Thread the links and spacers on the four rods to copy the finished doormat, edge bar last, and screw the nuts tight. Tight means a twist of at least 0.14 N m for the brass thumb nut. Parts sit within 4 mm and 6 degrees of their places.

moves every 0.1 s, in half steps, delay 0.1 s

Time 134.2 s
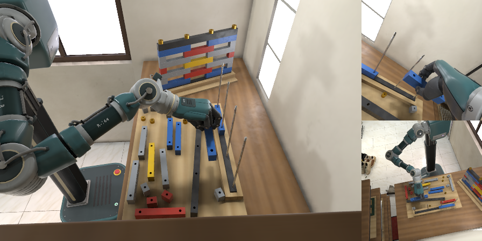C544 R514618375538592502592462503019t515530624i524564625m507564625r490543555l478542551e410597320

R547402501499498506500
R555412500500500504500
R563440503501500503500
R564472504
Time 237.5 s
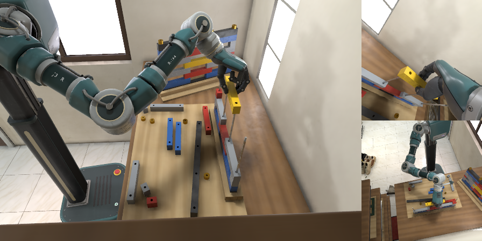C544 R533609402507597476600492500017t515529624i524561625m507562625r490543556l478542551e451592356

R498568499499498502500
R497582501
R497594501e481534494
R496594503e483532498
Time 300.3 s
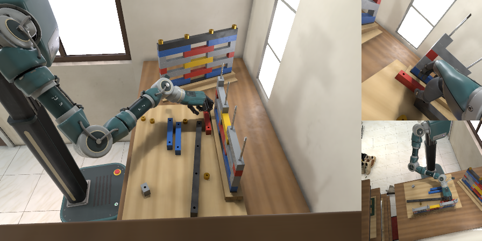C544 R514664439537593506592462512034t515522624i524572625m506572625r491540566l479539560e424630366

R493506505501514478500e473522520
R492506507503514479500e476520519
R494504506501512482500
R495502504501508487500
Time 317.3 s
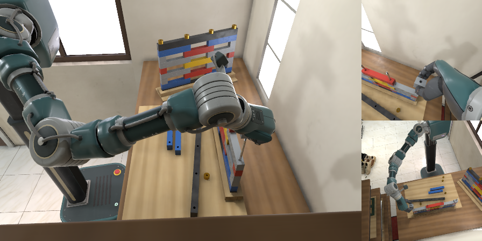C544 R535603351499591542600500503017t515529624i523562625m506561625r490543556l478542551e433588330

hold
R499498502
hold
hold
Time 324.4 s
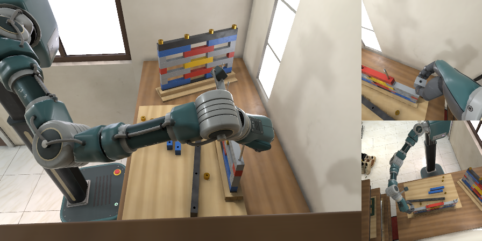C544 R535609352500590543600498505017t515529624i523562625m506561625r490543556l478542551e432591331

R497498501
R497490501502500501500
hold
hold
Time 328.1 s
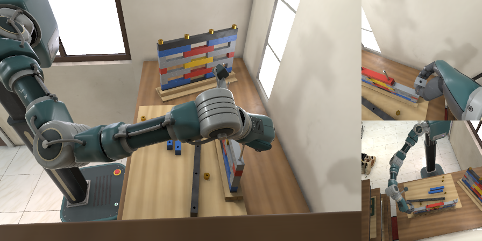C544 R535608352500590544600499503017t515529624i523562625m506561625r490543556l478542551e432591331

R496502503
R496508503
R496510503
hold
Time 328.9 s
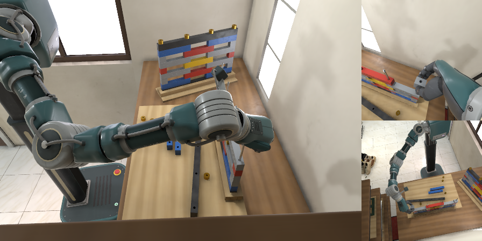C544 R535609352500590544600498503017t515529624i523562625m506561625r490543556l478542551e432591331

hold
R498502504
R496504503
hold
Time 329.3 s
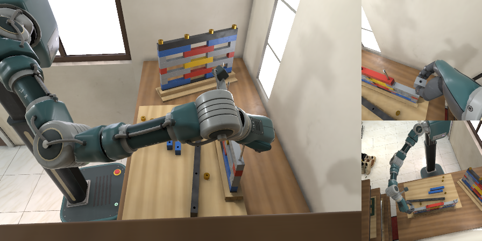C544 R535609352500590544600499503017t515529624i523562625m506561625r490543556l478541551e432591331

hold
hold
R496498503
hold
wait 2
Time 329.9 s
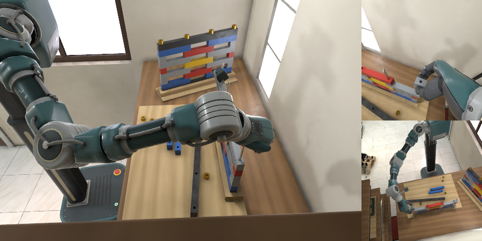C544 R535610352500590544600499503017t515529624i523562625m506561625r490543556l478542551e432592331

R496514503498498499500
R497532501
R497554501498500499500
R497566501e490520501
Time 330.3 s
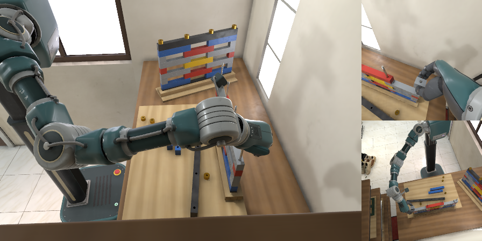C544 R535616352500590543600498504017t515529624i523562625m506561625r490543556l478542551e431594331

R496568503
R495558502
R496540503
R496526503t501512497i500495498m500495498
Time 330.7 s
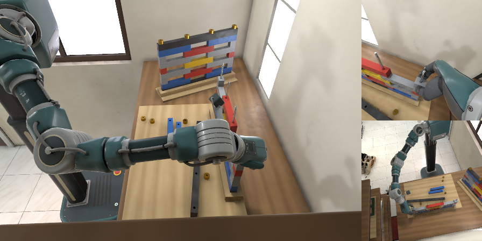C544 R535629352500590543600498504017t515529624i523562625m506561625r490543556l478542551e429598332

R496512503t500504499i500498499m500498499
R496506503t500499500i500501500m500501500
Rt500499500i499501500m500501500
Rt500498500i500502500m500502500
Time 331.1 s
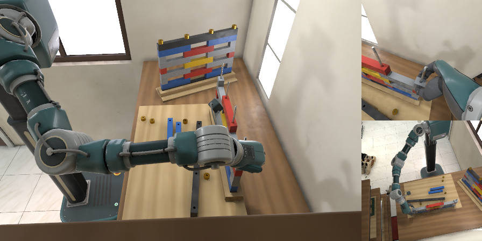C544 R535631352500590543600498504021t515527624i523563625m507563625r490543556l478542551e429599332

Rt500498500i500502500m500502500
Rt500495500i500506500m500507500r500499501l500499501
Ri500506500r500497503l501498503
Rt500498500r500498506l501498505
R496490498l500499503
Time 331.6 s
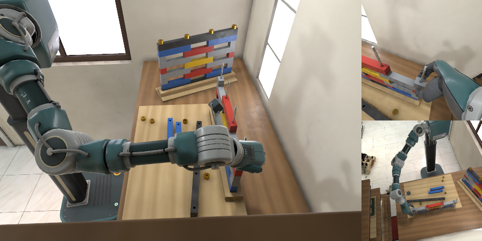C544 R535631352500590543600498504031t514523624i523569625m507570625r490541558l478540553e429599332

R498472487r500500503l500500502
R497460480494500499500r500500502l500500502
R497464480479500500500r500500502
R498472483468500500500r500500502
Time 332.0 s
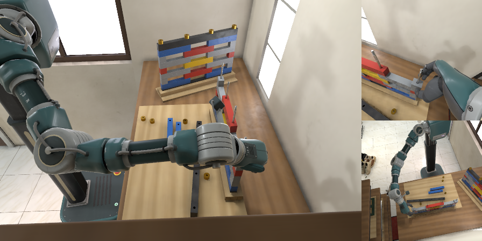C544 R535626348500592540600498504032t514523624i523570625m507570625r490540563l478539557e429595331

R496476482461502501500r500500502l501500502
R485478482463502500500r500500502
R458482486470500500500
R427486492482500499500l500500501
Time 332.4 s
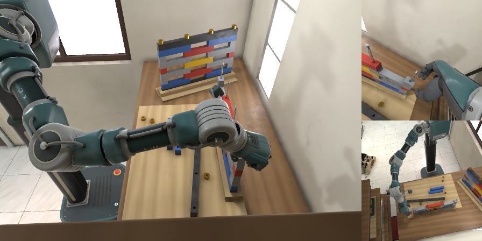C544 R534622344500599516600500503032t514523624i523570625m507570625r490540565l479539559e427591327

R401494505491500500500
R398506531
R412526564497500501500
R434542587497502501500
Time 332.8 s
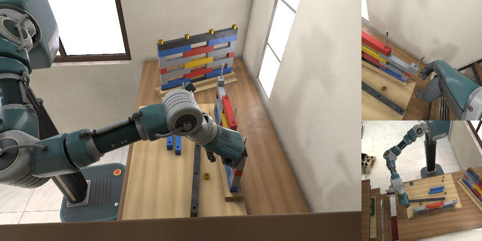C544 R515622346500600509600499503032t514523624i523570625m507570625r490540566l479539559e411586316

R448550599497502501500
R451552601497502501500
R450552598497502501500
R450552598497502501500e509542521
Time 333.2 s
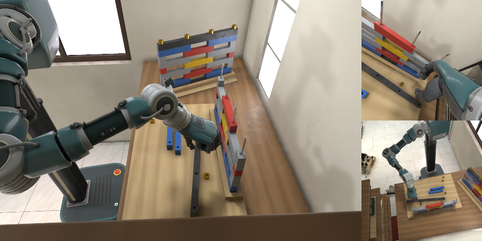C544 R504632366501600506600499501032t514523624i523570625m507570625r490540566l479539559e410591317

R450552598496500500500
R451556596496500500500
R455564589496502500500
R461576575496502500500
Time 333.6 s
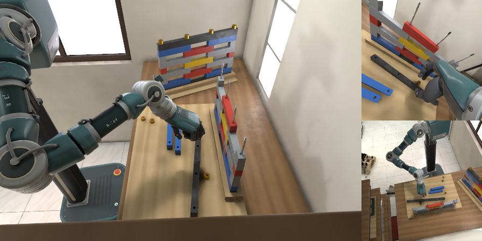C544 R495644385501600504600499500032t514523624i523570625m507570625r490540566l479539559e412603324

R467588555
R475590532
R485574515
R493548505
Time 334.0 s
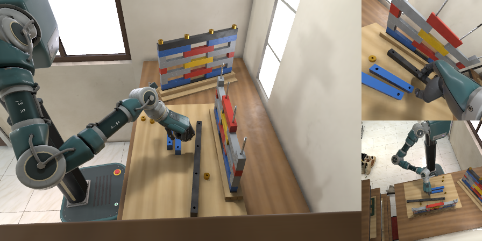C544 R489661395500600502600500499032t514523624i523570625m507570625r490540566l479539559e410613330

R496522503
hold
hold
hold
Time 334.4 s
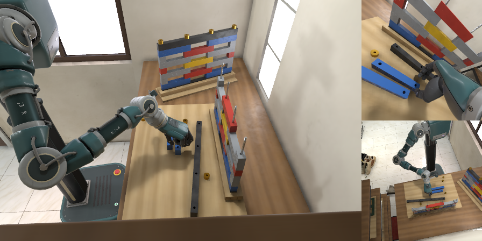C544 R489666395501600502600499499032t514523624i523570625m507570625r490540566l479539559e409614331

hold
hold
R500498500
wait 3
R497514501
R496528503
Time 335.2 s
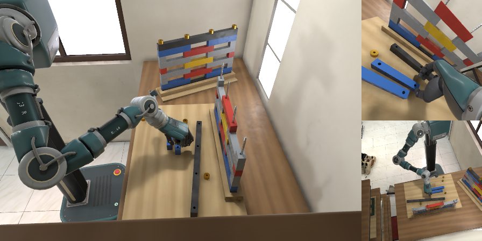C544 R489667395501600502600499499032t514523624i523570625m507570625r490540566l479539559e409615331

R494540503
R495542502t501502500i500498500m500497500
R495536502t501504500i500496500m500495500
R496524503m500495500
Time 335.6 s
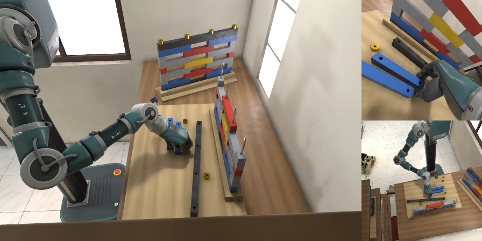C544 R488675395500600502600500499028t515525624i523568625m507568625r490540566l479539559e407618333

R497510501t500503500i500496500m500495500
R497502501t500503500i500496500m500495500
Ri500496500m500495500
Rt500503500i500496500m499500500
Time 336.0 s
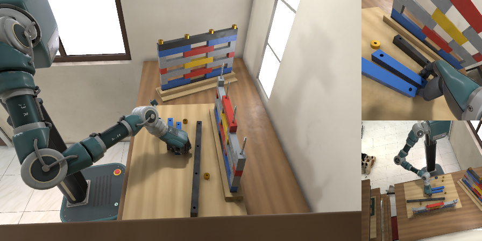C544 R488676395501600502600499499020t515528624i523563625m507563626r490540566l479539559e407618333

Rt500498500i500496500
Rt500503500i500499500m500497499
R499498502t501510498i499497499m500493498r500500498l500500498
R505496503500496500500t501517496i499494498m500491497r500500497l501500497
R512494502500488500500t501517495i499493498r500500497
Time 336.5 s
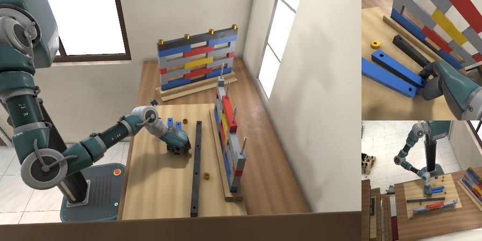C544 R489676395500600502600500500018t515529624i523562625m506561625r490540564l479539558e407618333

R523494504500478500500t501518494i499492497m500490496r500500497l501501497
R529496505500474500500t501517495r500500497
R527500506500478500500i499491497r500500497l500500498
R517502502500484500500t501513496i499494498m499492497l500500499
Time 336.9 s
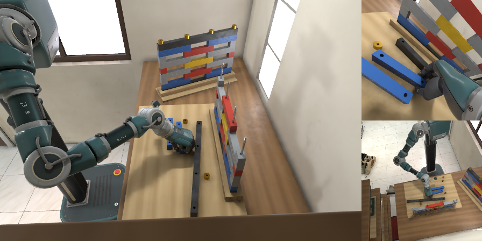C544 R494676396500600502599500516017t515529624i523562625m507561625r490540560l479540555e411615333

R506502501t500505499i500498500m499498499r500500501
R502502501500496500500t500500499i500501500m500501500l500500501
Rt500499500i500502500m500502500
Rt500499500i500502500m500502500
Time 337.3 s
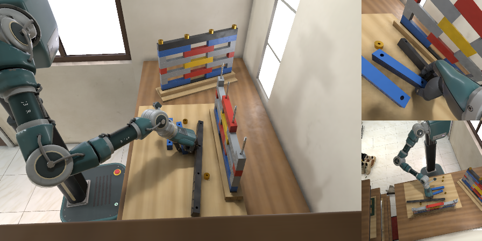C544 R496676396500600502598500520020t516527624i524563625m507562625r490540561l479540555e412615333

Rt500499500i500503500m500503500
Rt500495500i500506500m500508500r500500501l501500501
Rt500494500i500507500m500511500r500500502l500500502
Rt500496500m500510500
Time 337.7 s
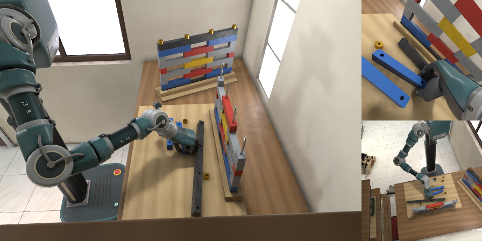C544 R496676396500600502598500520031t515523624i524569625m507569625r490540562l479540556e412615333

Rt500499500m500507500r500500502l500500502
Rr500500502l500500502
Rr500500502
Rl500500501
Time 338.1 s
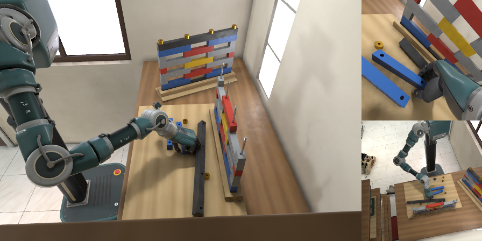C544 R495676396500600502598499520035t515522624i524571625m506573625r490540565l478540559e412615333

hold
Rm500502501
R497498501e505492496
R499482502r500500501
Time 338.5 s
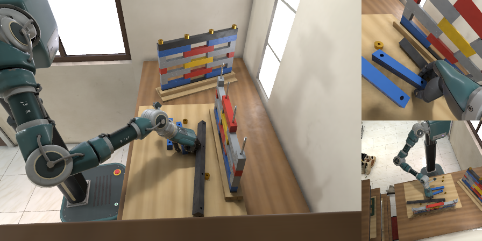C544 R495676396500600502598500520036t515522624i524571625m506573625r490540565l478540559e412614332

R502462505t500503500i500498500m500499501
R497444521i500499500m500499500
R491438541t500508499i500496500m500495499r500500498l501500499
R484448566498500499500t499500500i501500500m500499499r499500500l501499501
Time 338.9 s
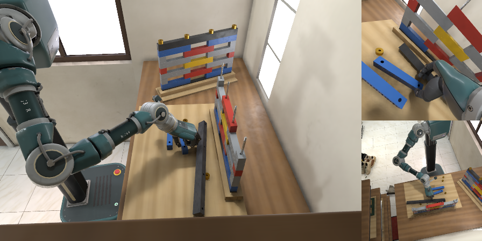C544 R495666400500600502598500520030t515526624i524569625m506572625r490540566l479540559e415612332

R479466580t500505499i500497499m500496499r500500499l500499500
R479490571t500497500i500501500m500498500r500500501l500500501
R486504550
R491510525
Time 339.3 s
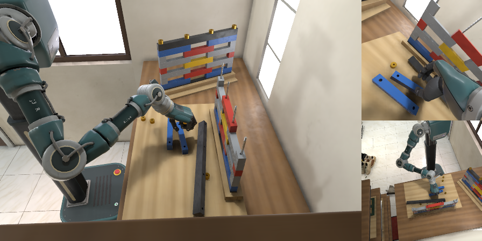C544 R492663413500600501598500520028t515526624i524569625m506569625r490540566l479539560e418618340

hold
hold
hold
R499514502498502499500
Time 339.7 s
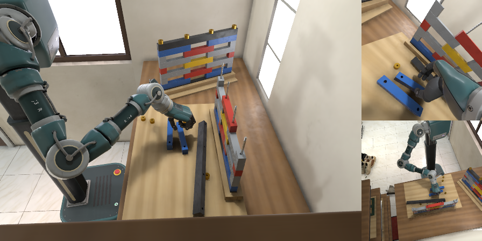C544 R492664414500600501598500520030t515524624i524569625m506569625r490540566l479539560e418619341

R499528502498504499500
R498540504500504500500
R497540501t500502500i500497500m500498500
R497534501t500504500i500495500m500496500e496504503
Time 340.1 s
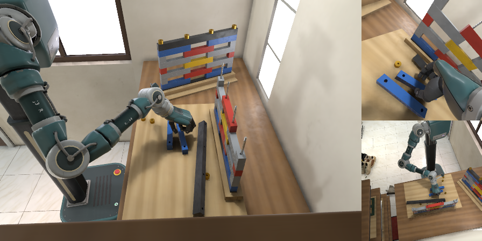C544 R492671414500600501598500518029t515525624i524569625m506569625r490540566l479539560e417621343

R497524501i500495500m500496500
Rt500503500i500495500m500496500
R497504501t500503500i500495500m500496500
Ri500499500m500496500
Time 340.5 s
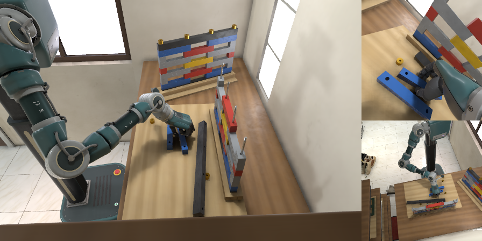C544 R492674414500600501598499518020t515528624i524563626m506563625r490540566l479539560e416622343

R497500501t500499500i500499499m499500500
R497496501t500506499i499496499m500498499r500500499l500500499
R497482501t501512497i499492498m500495498r500500497l500500497
R499460502t501517495i498491497m500493497
R504434505r500500497l501501497
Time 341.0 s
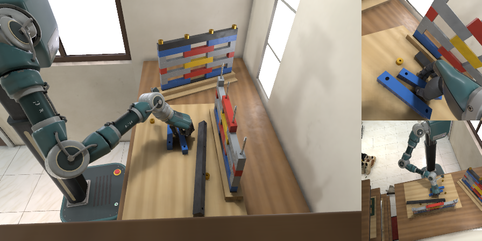C544 R492672414500600501598500518018t515529624i524562625m506563625r490540564l479539558e417621342

R510416510t502516495i499491497m499492497r500500497
R522404519500504500500r500500497l501501498
R534400526500506500500r500500497l500500498
R541398529500506500500m500492497r500500497l500500498
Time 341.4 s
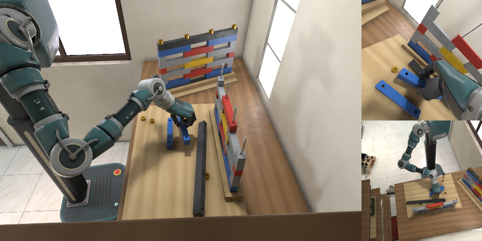C544 R495655416500600501599499516017t515530624i524562625m506562625r490540561l479540555e424617345

R541400529500506500500e564474537
R541400529500506500500r500501498l500501498e565468540
R541400529500506500500
R543400530500506500500
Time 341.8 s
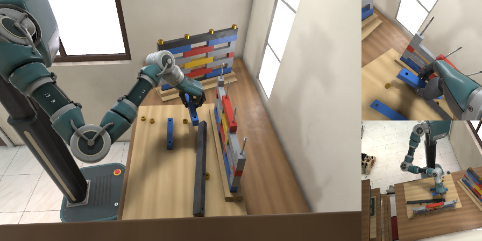C544 R504635422500600501599500512017t515530624i524561625m506562625r490540558l479541552e437612353

R543400530498506499500t502516495r499501499l500501499
R541400529498506499500
R541402529500508500500
R546406528500508500500r500501499
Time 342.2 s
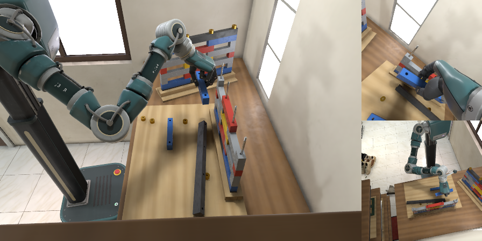C544 R513614428500600501600500508017t515530624i524561625m506562625r490541557l478542551e449603364

R554412527500506500500
R564438521
R566470513
R552498506
